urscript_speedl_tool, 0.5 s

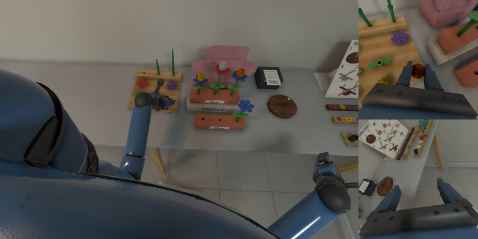R 562 642 157, 65 57 49, 39 30 -87, 94. L -51 724 524, 40 73 55, 81 0 -59, 33. Base. Camera 1604, 0 87 49, 100 0 0

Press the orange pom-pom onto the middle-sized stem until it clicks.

speedl(in_tool([0.000, 0.000, 0.000, 0.00, 0.00, 0.00]), a=5) # right
rq_move(0) # right
speedl(in_tool([0.064, 0.189, -0.093, -0.27, 0.01, 0.29]), a=5) # left
rq_move(255) # left
set_base([0.000, 0.000, 0.000])
